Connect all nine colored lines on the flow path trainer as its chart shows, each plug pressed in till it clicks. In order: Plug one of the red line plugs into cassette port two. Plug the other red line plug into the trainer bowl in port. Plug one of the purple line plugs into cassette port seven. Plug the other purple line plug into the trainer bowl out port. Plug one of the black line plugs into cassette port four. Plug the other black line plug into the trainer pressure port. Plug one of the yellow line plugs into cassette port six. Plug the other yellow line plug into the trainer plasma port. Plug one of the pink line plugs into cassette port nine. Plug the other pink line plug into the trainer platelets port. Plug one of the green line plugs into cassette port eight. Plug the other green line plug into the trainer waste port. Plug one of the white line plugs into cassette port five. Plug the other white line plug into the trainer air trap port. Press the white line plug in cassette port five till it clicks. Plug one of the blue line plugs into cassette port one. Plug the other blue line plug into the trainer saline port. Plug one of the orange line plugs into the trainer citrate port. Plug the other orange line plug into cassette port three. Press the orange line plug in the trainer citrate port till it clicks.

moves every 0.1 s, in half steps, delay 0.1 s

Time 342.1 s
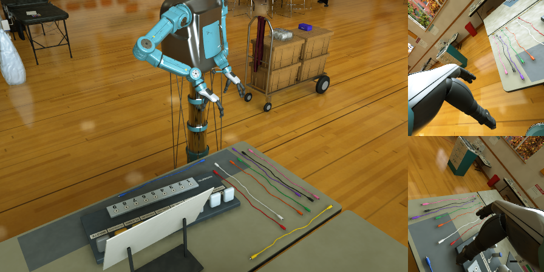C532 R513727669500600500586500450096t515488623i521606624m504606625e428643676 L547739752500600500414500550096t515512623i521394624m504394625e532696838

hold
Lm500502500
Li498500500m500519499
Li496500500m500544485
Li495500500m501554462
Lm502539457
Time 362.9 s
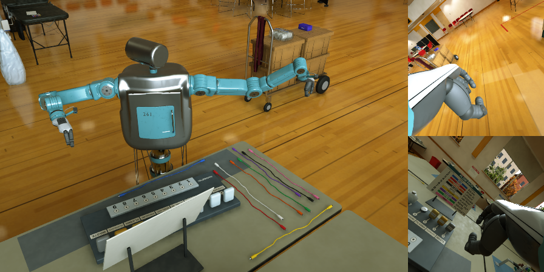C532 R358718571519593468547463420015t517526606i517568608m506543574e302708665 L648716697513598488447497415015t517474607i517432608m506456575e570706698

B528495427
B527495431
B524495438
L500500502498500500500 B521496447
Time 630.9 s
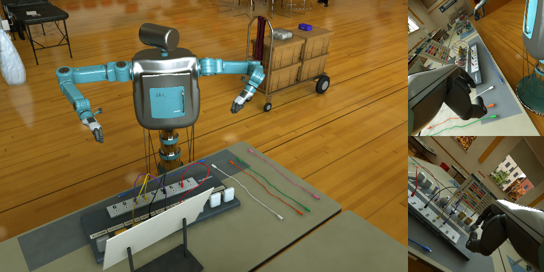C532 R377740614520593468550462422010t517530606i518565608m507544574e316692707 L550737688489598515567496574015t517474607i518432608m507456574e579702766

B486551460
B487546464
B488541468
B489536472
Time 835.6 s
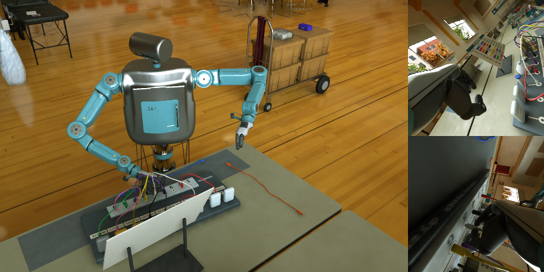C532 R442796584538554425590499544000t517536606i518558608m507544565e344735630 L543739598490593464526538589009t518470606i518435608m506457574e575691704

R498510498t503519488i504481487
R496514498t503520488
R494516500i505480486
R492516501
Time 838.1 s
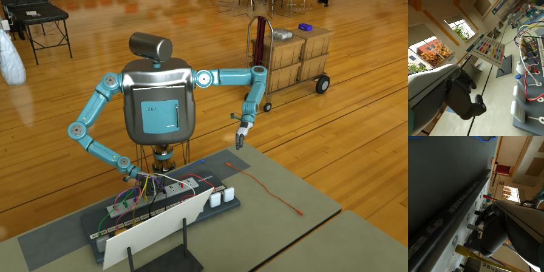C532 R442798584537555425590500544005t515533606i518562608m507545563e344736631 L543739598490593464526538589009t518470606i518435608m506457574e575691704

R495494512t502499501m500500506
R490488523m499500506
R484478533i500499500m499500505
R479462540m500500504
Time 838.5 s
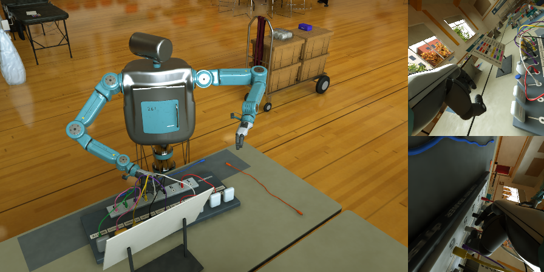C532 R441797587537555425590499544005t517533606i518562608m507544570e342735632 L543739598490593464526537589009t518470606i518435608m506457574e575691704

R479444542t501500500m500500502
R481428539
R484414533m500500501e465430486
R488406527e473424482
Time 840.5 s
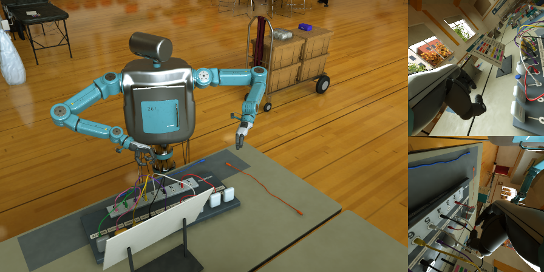C532 R434765601537555425590499544005t518532607i518561608m506544574e328711630 L543740598490593464526537589009t518470606i518435608m506457574e575692704

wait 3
Le498502500
hold
hold
Le498500500
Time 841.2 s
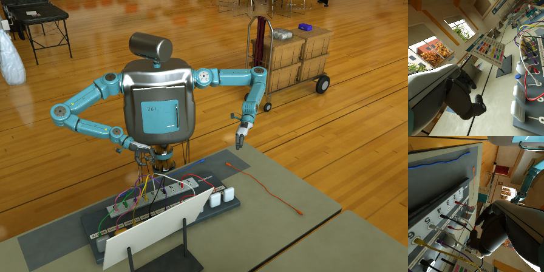C532 R434765601537555425590500544005t518532607i518561608m506544574e328711630 L543740598490593464526537589009t518470606i518435608m506457574e575692704

Le498500500
Le498500500
Le498500500
Le498500500
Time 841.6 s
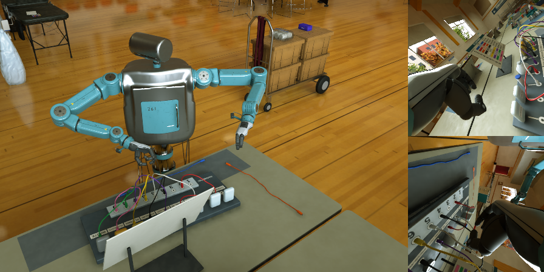C532 R434765601537555425590500544005t518532607i518561608m506544574e328711630 L543739598490593464526537589009t518470606i518435608m506457574e575692704

Le498500500
Le498500500
Le498500500
Le498500500
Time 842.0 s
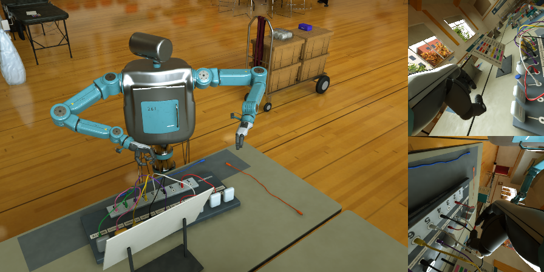C532 R434765601537555425590500544005t518532607i518561608m506544574e328711630 L543739598490593464526537589009t518470606i518435608m506457574e575692704

Le498502500
Le498502500
Le498500500
Le498498500
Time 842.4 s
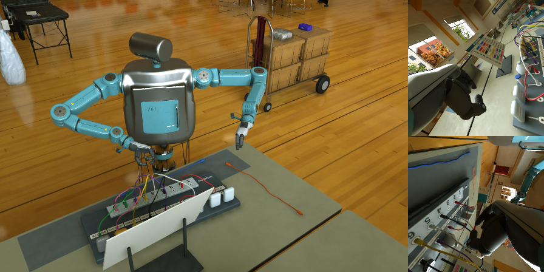C532 R434765601537555425590499544005t518532607i518561608m506544574e328711630 L543740598490593464526537589009t518470606i518435608m506457574e575692704

hold
hold
L498504502500504496500t500499500i500502500
L494508502499510492500t500496500i501505500
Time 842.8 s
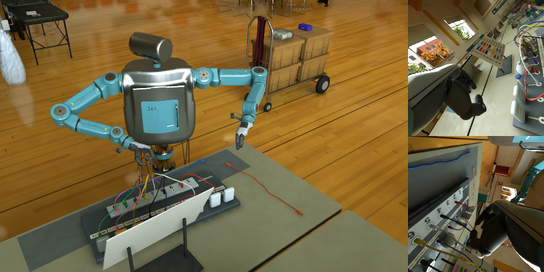C532 R434765601537555425590500544005t518532607i518561608m506544574e328711630 L543739598490593464526538589009t518470606i518435608m506457574e575692704

L488516507499518486500
L483522509499526480500t500497500i501505500
L481528511498530478500t500498500
L479528511498532476500t500498500i500502500
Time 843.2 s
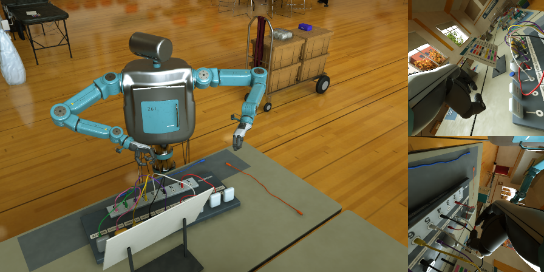C532 R434765601537555425590500544005t518532607i518561608m506544574e328711630 L541742599495593464540535585003t518466606i519440608m506457574e575693703

L479528511498532476500t500499500
L479528513497532478500t500500499i500503499m500500499
L479530513495534480500t499500500i500501500m501500500
L479532513493536480500t500500499i500501500m501500500
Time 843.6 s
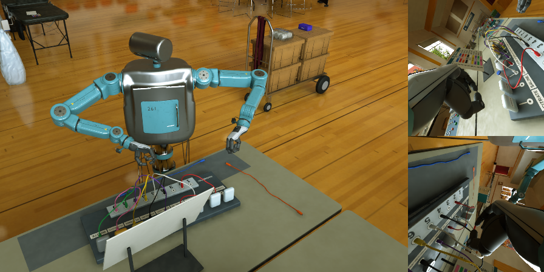C532 R434765601537555425590500544005t518532607i518561608m506544574e328711630 L537748602502593463564527572000t518465606i519442608m506457574e576695702

L481532513493534480500t500499500i500499500m500500501
L481532515491534483500
L479532515489536485500
L479534515487536485500
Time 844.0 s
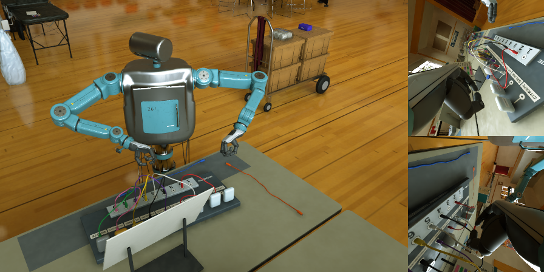C532 R434765601537555425590500544005t518532607i518561608m506544574e328711630 L533755604504590457583521552000t518464606i519443608m506457574e575697700

L479534515487536487500
L479534515485534487500
L479536517481534489500
L479536517479534489500
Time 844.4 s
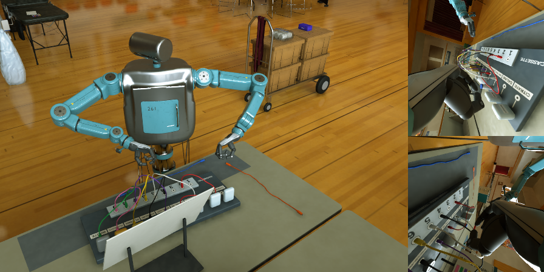C532 R434765601537555425590500544005t518532607i518561608m506544574e328711630 L528762607501585448595516527000t518464606i519442608m506457575e575700699

L479536517477532490500
L479538517477532492500
L477540518476530494500
L477540518472530494500
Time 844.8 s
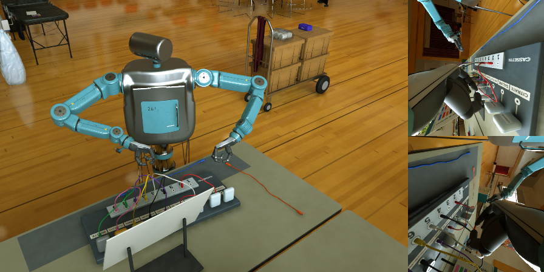C532 R434765601537555425590500544005t518532607i518561608m506544574e328711630 L524769610494577437599512505000t518464606i519442608m506457575e575704699

L477542520469528492500
L477544518469524492500e489544513
L479550511474518494500e483560515
L482556505480514495500e475572516
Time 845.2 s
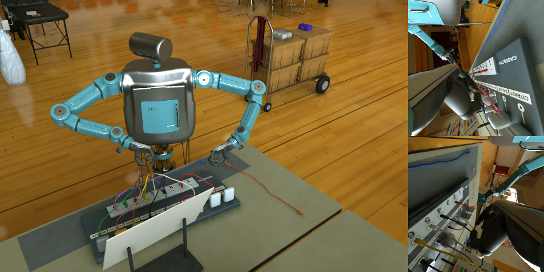C532 R434765601537555425590500544005t518532607i518561608m506544574e328711630 L518777613483564425598505482000t518464606i519442608m506457575e573711700

L488566495488508497500e467580510
L489572487494504498500e460584503
L489570479e456582495
L488562471e453572487
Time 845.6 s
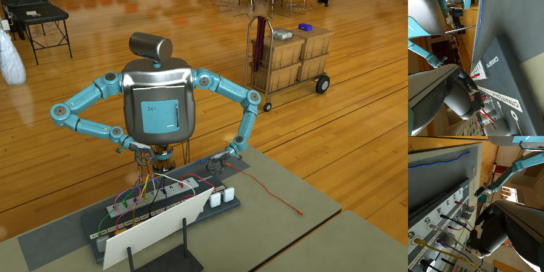C532 R434765601537555425590500544005t518532607i518561608m506544574e328711630 L515789613478554419596500473000t518464606i519442608m506457575e566728703

L485544463
L481528455
L480514449
L480506445
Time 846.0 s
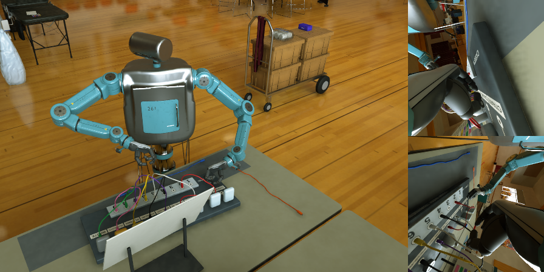C532 R434765601537555425590500544005t518532607i518561608m506544574e328711630 L511801605477554419596500473000t518464606i519442608m506457575e558740697

L480500445
L478500447
L480498447
L481494451
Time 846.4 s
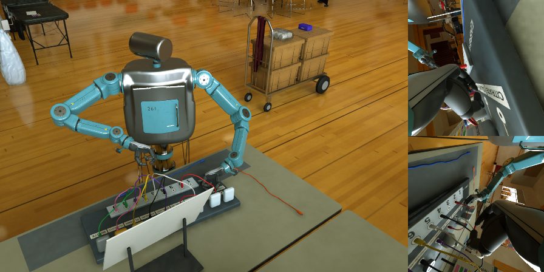C532 R434765601537555425590500544005t518532607i518561608m506544574e328711630 L507802594477554419596500473000t518464606i519442608m506457575e553744688

L481482461
L482470475
R500500500 L485454487e519478489
L486446497e528472496
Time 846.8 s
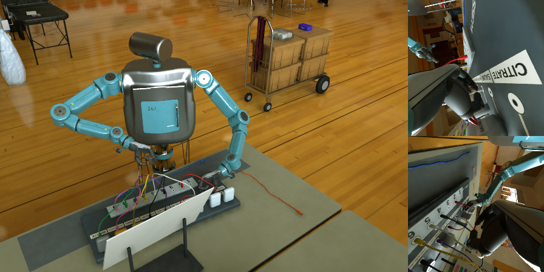C532 R434765601537555425590500544005t518532607i518561608m506544574e328711630 L503798586477554419596500473000t518464606i519442608m506457575e550745681

L482444501e526472498
L478446502
L476448500
L472450500
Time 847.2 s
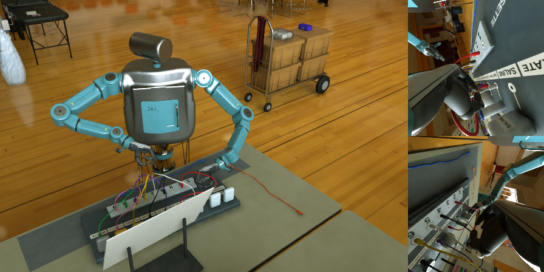C532 R434765601537555425590500544005t518532607i518561608m506544574e328711630 L499787585478554419596500473000t518464606i519442608m506457575e556739680

L470452500
L470456500
L470462500
L470468502
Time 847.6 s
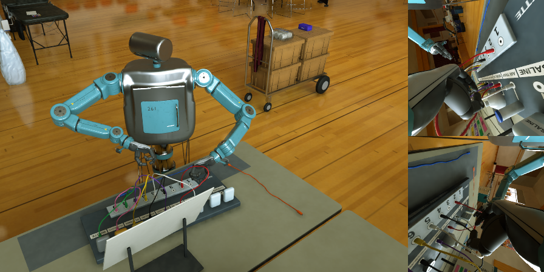C532 R434765601537555425590500544005t518532607i518561608m506544574e328711630 L493777585478554419596500473000t518464606i519442608m506457575e558735678

L485478515
L506488530
L529498546e529476540
L544504557
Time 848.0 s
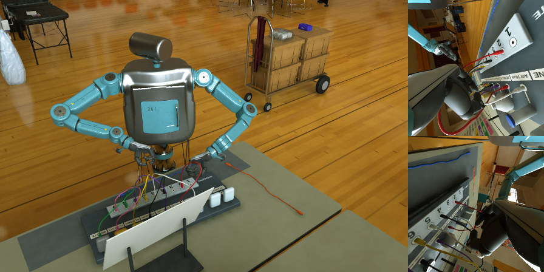C532 R434765601537555425590499544005t518532607i518561608m506544574e328711630 L490772588478554419596500473000t518464606i519442608m506457575e560732679

L553498565
L553486571
L553470573
L553460571
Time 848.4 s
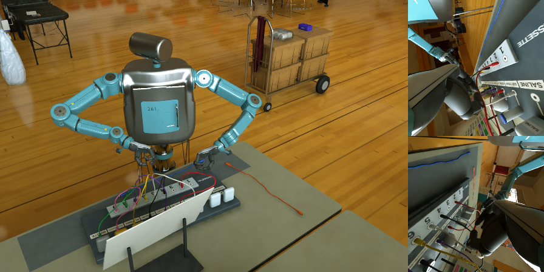C532 R434765601538555425590499544005t518532607i518561608m506544574e328711630 L500771602478554419596500473000t518464606i519442608m506457575e568724692

L540466553
L524476532
L511488513
hold
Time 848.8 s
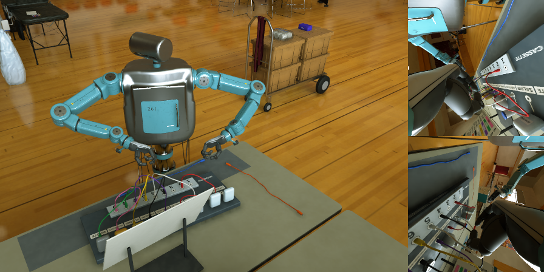C532 R434765601538554425590500544005t518532607i518561608m506544574e328711630 L509764613478554419596500473000t518464606i519442608m506457575e573710702

hold
L500500500
hold
hold
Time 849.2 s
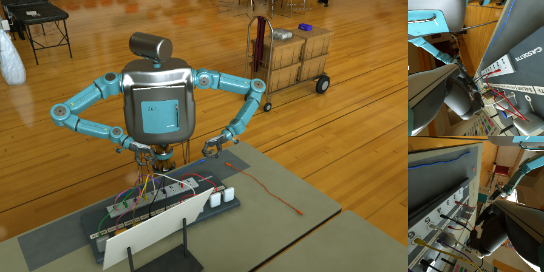C532 R434765601537555425590500544005t518532607i518561608m506544574e328711630 L509764614478554419596500473000t518464606i519442608m506457575e573709703

hold
hold
hold
L508494497
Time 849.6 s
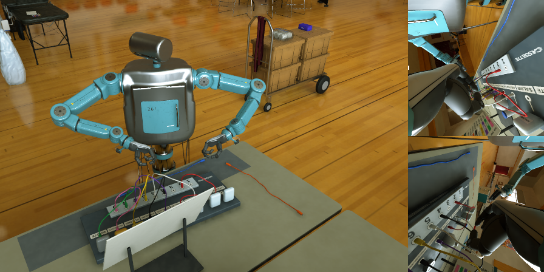C532 R434765601537555425590500544005t518532607i518561608m506544574e328711630 L509764614477554419596500473000t518464606i519442608m506457575e574709703

L516488493502498502500
L525484488504492506500
L531478484507488510500
L533478484511482513500
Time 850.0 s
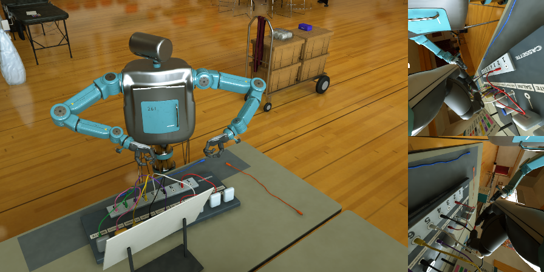C532 R434765601537555425590500544005t518532607i518561608m506544574e328711630 L511762613478555419597501474000t518464606i519442608m506457575e574707703

L529478486515476515500
L525480486517472517500
L523482486517472519500e502484506
L523482486517470521500e501490508
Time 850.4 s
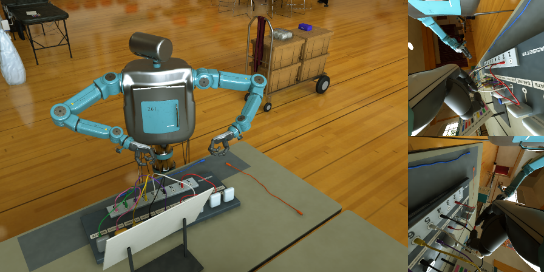C532 R434765601537555425590500544005t518532607i518561608m506544574e328711630 L519757610485561422599514492000t518464606i519442608m506457575e575702704

L521482489517470521500e500488506
L519482489517472519500
L519484489515474517500e504482500
L521484487515474517500e502492504
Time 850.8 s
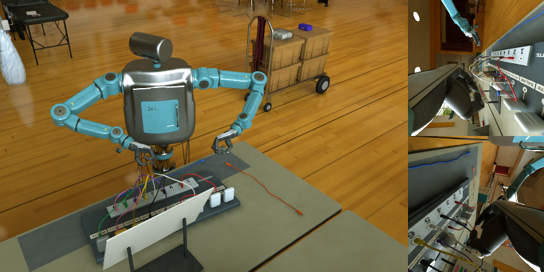C532 R434765601537555425590500544005t518532607i518561608m506544574e328711630 L524754607491569428595528515000t518464606i519442608m506457575e575699705

L523484486515474519500
L523482486517472521500
L523482486517470521500
L523482486517470519500
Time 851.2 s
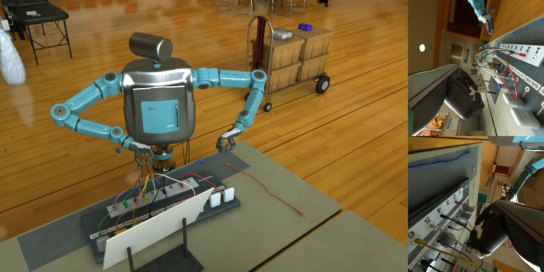C532 R434765601537555425590500544005t518532607i518561608m506544574e328711630 L528750605494576436585538537000t518464606i519442608m506457575e575697706

L523480486517470519500
L523480486517470521500
L525482486517470521500
L525484486517470521500
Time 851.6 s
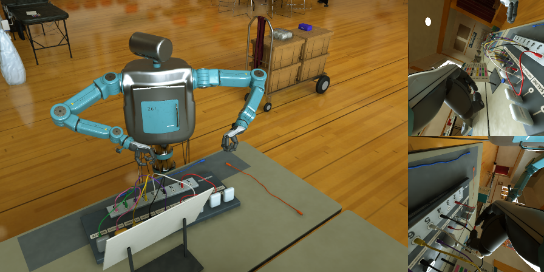C532 R434765601537555425590500544005t518532607i518561608m506544574e328711630 L533747602496583445569542559000t518464606i519442608m506457575e575696707

L525482486517470521500
L525482486519472521500
L525482486519472521500
L523484486517472519500
